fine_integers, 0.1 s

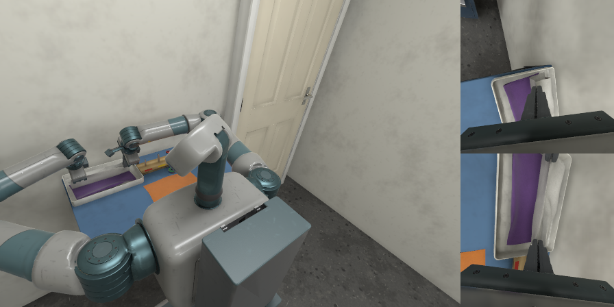R 680 18 871, 50 0 -87, 87 1 50, 2. L 679 221 870, 50 0 -87, 87 1 50, 2. Base. Camera -258 259 1620, 59 -57 -57, -62 -77 14
68039,1793,87079,19174,19405,5158,198,67905,22057,86996,19143,19385,5182,242,0,0,0

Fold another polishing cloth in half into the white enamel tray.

66400,1759,85569,19186,19406,5139,464,66251,21985,85493,19164,19388,5177,0,1,7,1
